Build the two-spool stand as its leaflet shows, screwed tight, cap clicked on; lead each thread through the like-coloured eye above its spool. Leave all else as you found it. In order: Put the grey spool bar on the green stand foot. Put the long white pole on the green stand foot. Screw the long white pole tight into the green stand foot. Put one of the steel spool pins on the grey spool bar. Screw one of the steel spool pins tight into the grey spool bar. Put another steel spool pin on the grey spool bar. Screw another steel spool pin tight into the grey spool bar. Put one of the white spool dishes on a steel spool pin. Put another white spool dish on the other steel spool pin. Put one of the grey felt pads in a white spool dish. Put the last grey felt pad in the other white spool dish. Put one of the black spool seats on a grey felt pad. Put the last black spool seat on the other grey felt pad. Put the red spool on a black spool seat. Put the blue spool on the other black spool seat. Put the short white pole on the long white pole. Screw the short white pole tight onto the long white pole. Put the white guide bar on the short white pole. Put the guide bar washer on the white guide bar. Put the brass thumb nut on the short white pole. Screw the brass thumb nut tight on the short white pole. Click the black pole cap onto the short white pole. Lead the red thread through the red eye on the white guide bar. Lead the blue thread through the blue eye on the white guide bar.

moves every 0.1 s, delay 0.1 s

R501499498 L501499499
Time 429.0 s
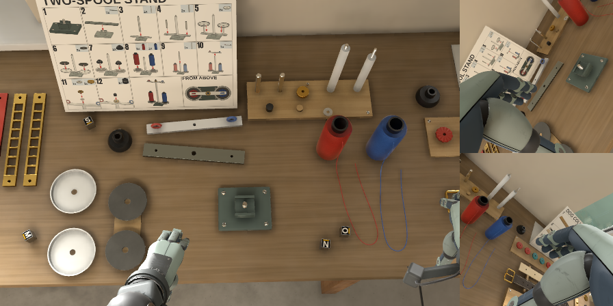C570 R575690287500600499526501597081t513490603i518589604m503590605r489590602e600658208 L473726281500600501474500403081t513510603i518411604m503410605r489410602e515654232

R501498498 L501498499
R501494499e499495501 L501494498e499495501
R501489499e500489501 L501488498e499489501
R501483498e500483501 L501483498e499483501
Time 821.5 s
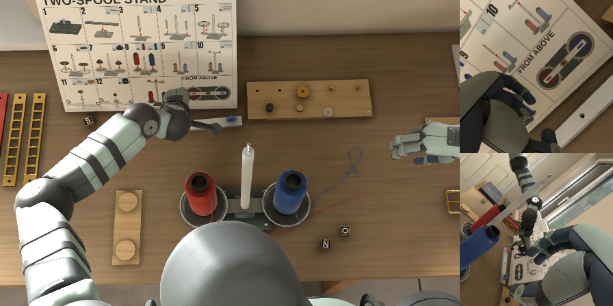C570 R574717327458591507411458517036t513515604i520564605m505564605r492534555e633672256 L469774375500600500510501401023t514486590i513436591m505463563r492467556e421707302

hold
L502506500
L504514501
L507523502
L509528503
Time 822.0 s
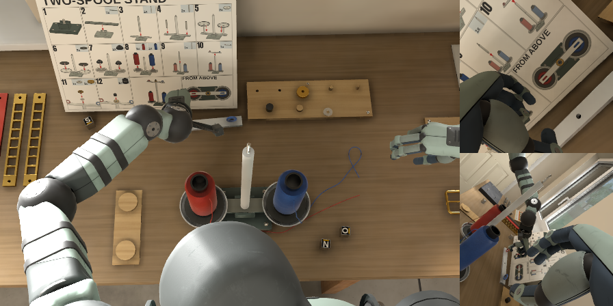C570 R574717326458591507411458517036t513515604i520564605m505564605r492534555e633672256 L470778375499600500510501401023t514486590i513436591m505463563r492467556e424709303

L507528502e518511500
L504524501
L501519500
L500514499
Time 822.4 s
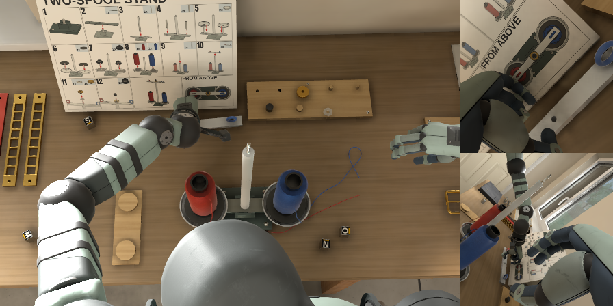C570 R574717327458591507411458517036t513515604i520564605m505564605r492534555e633672256 L473789377499600500510500401023t514486590i513436591m505463563r492467556e430712303

L499508499
hold
hold
hold
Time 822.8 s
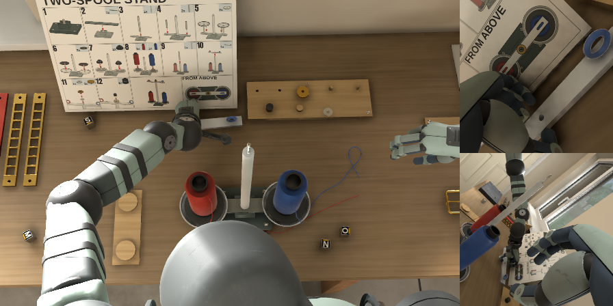C570 R574717327458591507411458517036t513515604i520564605m505564605r492534555e633672256 L473793377499600501510501401023t514486590i513436591m505463563r492467556e432713303

L499500499
L499501499
L499502498
L499502498
L499502499
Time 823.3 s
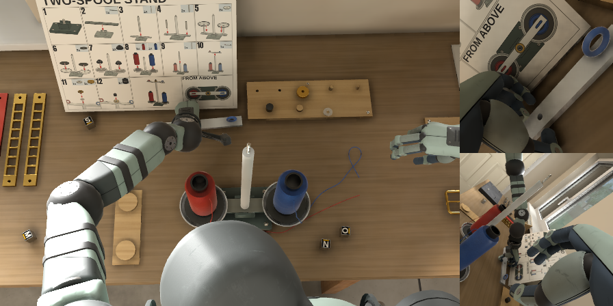C570 R574717327458591507411458517036t513515604i520564605m505564605r492534555e633672256 L473793377499600501510501401023t514486590i513436591m505463563r492467556e432713303

L500502499
L500502499
L500503499
L499499499
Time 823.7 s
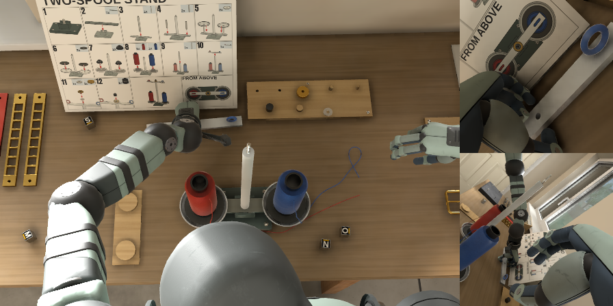C570 R574717326458591507411458517036t513515604i520564605m505564605r492534555e633672256 L473794377499600501510501401023t514486590i514437591m505463563r492467556e433713303

hold
hold
hold
hold
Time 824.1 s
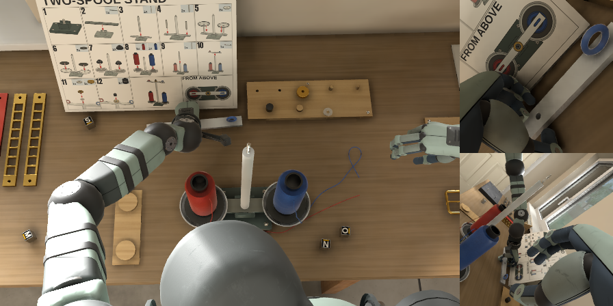C570 R574717327458591507411458517036t513515604i520564605m505564605r492534555e633672257 L473794377499600501510501401023t514486590i514437591m505463563r492467556e432713303

Li500499501
Lt500497500i500503500
Lt500495500i500505500
hold
Li500505500
Lt500498500i500505500
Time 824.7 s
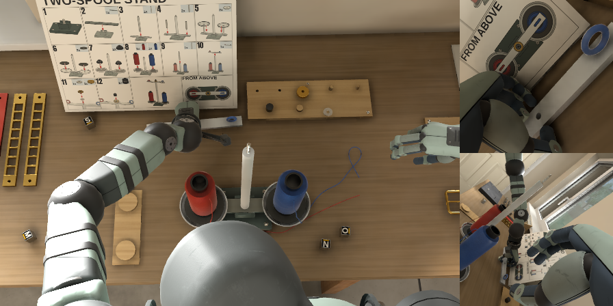C570 R574717327458591507411458517036t513515604i520564605m505564605r492534555e633672256 L473794377499600501510501401017t514482590i514440591m505463563r492467556e432713303

Lt500498500
Lt501497500i501505500
Lt500502500i501505500
Lt500501500i500501500
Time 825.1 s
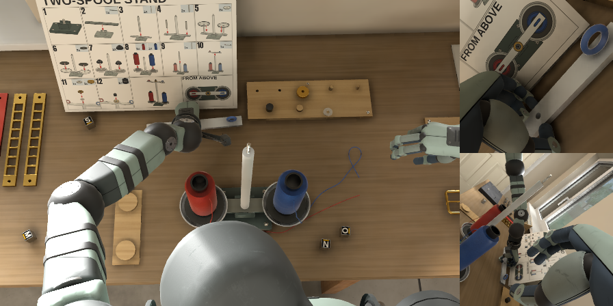C570 R574717327458591507411458517036t513515604i520564605m505564605r492534555e633672256 L473794377499600501510501401013t514481591i515446592m505463563r492467556e432713303

L500500499t500497499i500502499m500500499r500500499
L500501499t500492498i500503498m500500497r500500497
Lt501492497i501505497
Lm500500497
L499501499t500493498i501508498m500500497r500500498
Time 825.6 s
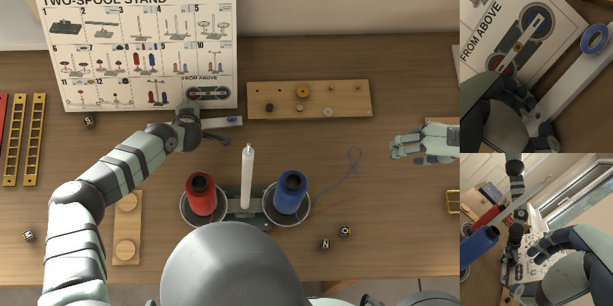C570 R574717326458591507411458517036t513515604i520564605m505564605r492534555e633672256 L473794377499600501510501401011t514478590i515446591m505463560r492467553e433713303

Lt500493498r500500498
Lm500500497r500500498
hold
Li501508497m500500497r500500498
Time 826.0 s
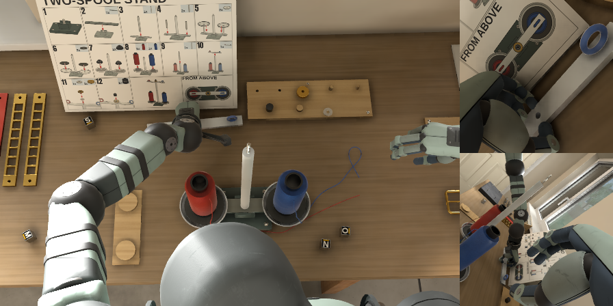C570 R574717326458591507411458517036t513515604i520564605m505564605r492534555e633672256 L473794377499600501510501401011t514478591i515446592m505463557r492467551e433713303

hold
hold
L499491497m500499498r500499498
L499483495
L499475495
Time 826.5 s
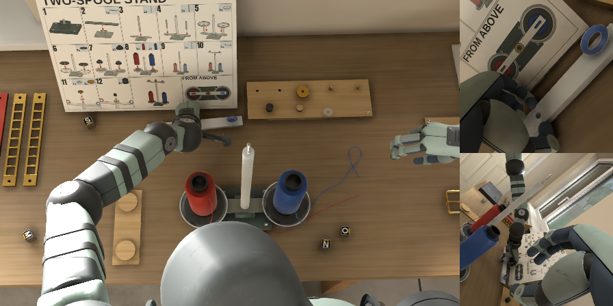C570 R574717327458591507411458517036t513515604i520564605m505564605r492534555e633672257 L473791376499600501510501401011t514478591i514446592m505462553r492466548e430712303

L498473493
L495470493r500499499
L492468492e483494496
L487462489
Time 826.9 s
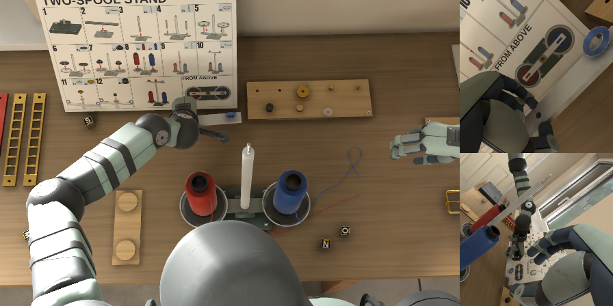C570 R574717326458591507411458517036t513515604i520564605m505564605r492534555e633672256 L472781374499600501510501401011t514478591i514446592m505462553r492465547e425710303

L482456486
L480450487
L481449487e484488497
L486448489e491482504
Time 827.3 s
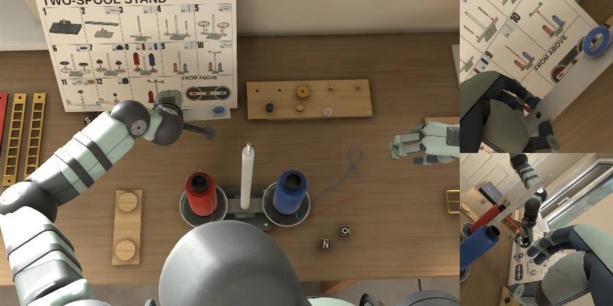C570 R574717327458591507411458517036t513515604i520564605m505564605r492534555e633672256 L465762368500600501510501401011t514478591i514446592m505462553r492465547e416705300

L493447492e497468515
L502446497e503456523
L508447500e507445525
L514448503e512436524
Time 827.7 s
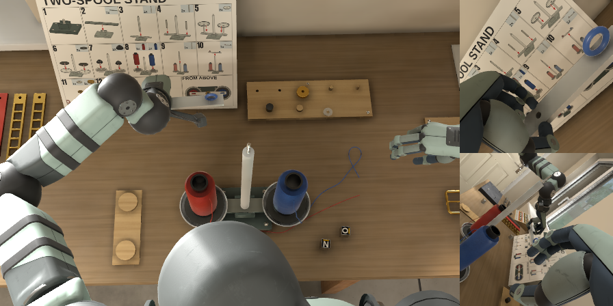C570 R574717327458591507411458517036t513515604i520564605m505564605r492534555e633672256 L464740366500600501510501401011t514478591i514446592m505462553r492465547e413693304

L518448505e517434520
L520449506500499500500e523438515
L522450506e525442509
L523452501e525448504
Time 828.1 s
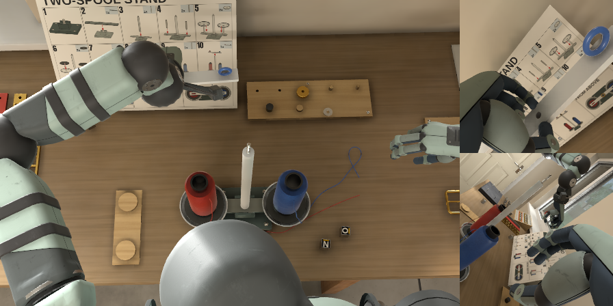C570 R574717327458591507411458517036t513515604i520564605m505564605r492534555e633672256 L472719369500600501511501401011t514478591i514446592m505462553r492465547e419667312

L524453494e526449499
L526457483e525450494
L526463472e524452489
L525471463e522456486
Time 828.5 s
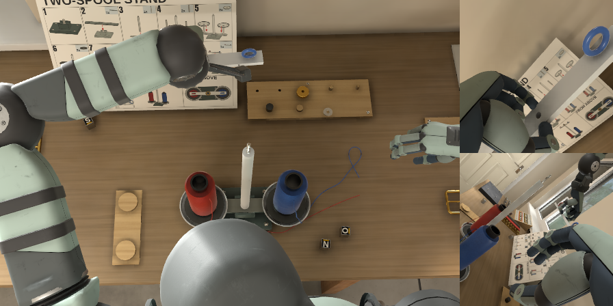C570 R574717327458591507411458517036t513515604i520564605m505564605r492534555e633672256 L483700365500600501511501401011t514478591i514446592m505462553r492465547e429645312

L523477457e521459483
L522483453e522459479
L521486452e524459473
L520487452499499500500e526460469
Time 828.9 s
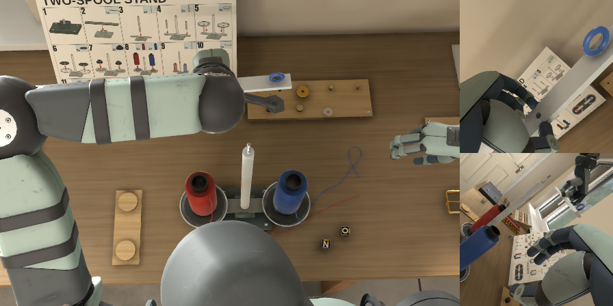C570 R574717326458591507411458517036t513515604i520564605m505564605r492534555e633672256 L494691347500600502511502401011t514478591i514446592m505462553r492465547e438626304

L520487452e527462464
L518489456e525467464
L515492463e520478472
L509500477
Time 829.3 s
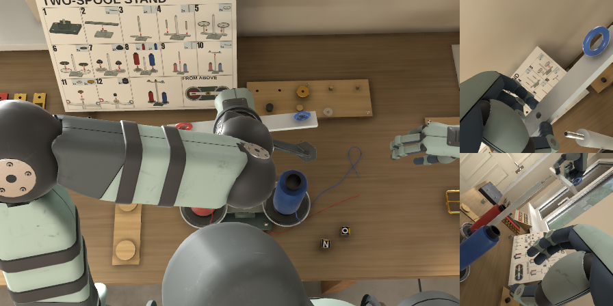C570 R574717326458591507411458517036t513515604i520564605m505564605r492534555e633672257 L503686326500600502512501401011t514478591i514446592m505462553r492465547e451608287

L503509489
L500509498
hold
hold
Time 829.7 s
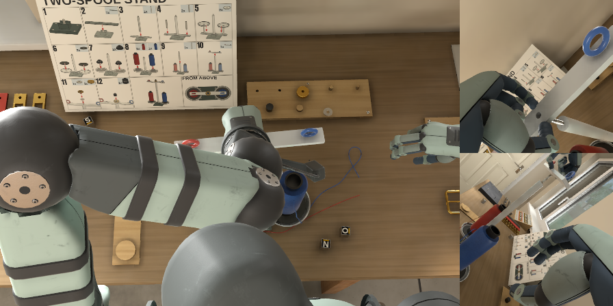C570 R574717327458591506411458517036t513515604i520564605m505564605r492534555e633672257 L504689324501600501512501401011t514478591i514446592m505462553r492465547e453608287

L499498497
hold
hold
hold
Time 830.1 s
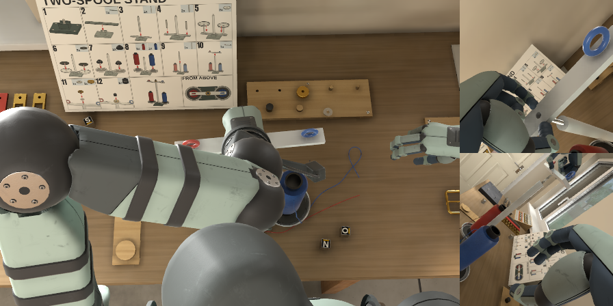C570 R574717326458591507411458517036t513515604i520564605m505564605r492534555e633672257 L504689324501600501512501401011t514478591i514446592m505462553r492465547e453608287

hold
L498499499
hold
hold
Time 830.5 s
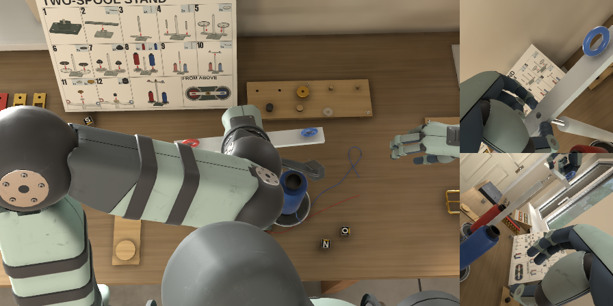C570 R574717327458591507411458517036t513515604i520564605m505564605r492534555e633672257 L504689324501600501512501401011t514478591i514446592m505462553r492465547e453608287

hold
L499499498501500499500
L499499498501500498500
L499499498502500498500
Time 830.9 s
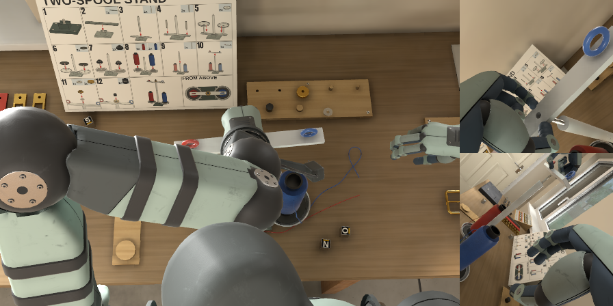C570 R574717327458591507411458517036t513515604i520564605m505564605r492534555e633672257 L504689324502600502512501401011t514478591i514446592m505462553r492465547e452608287

L498500498502501498500i502509495r500499500
L499500498502501498500
L499501499
L499502499
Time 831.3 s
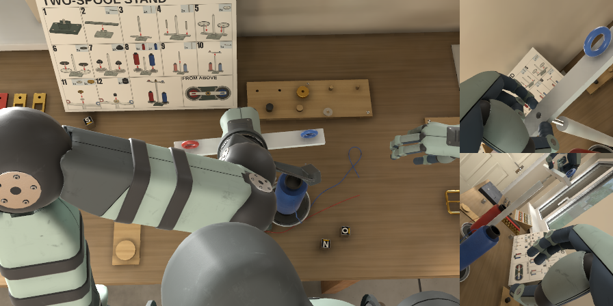C570 R574717326458591507411458517036t513515604i520564605m505564605r492534555e633672257 L504689324504600504511504401011t514478591i515446592m505462553r492464547e451608287

L499503499
L499502499
L498502498
L498502498
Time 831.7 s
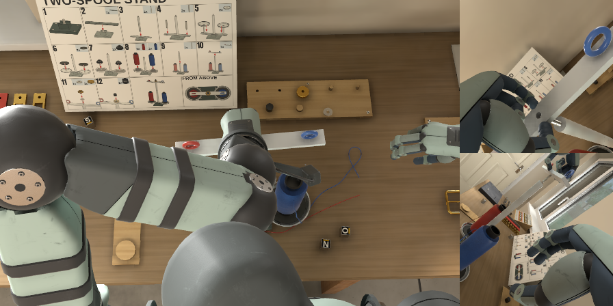C570 R574717327458591507411458517036t513515604i520564605m505564605r492534555e633672257 L504690324504600504511504401011t514478591i515446592m505462553r492464547e452608288

L499499499
L499498499
hold
hold
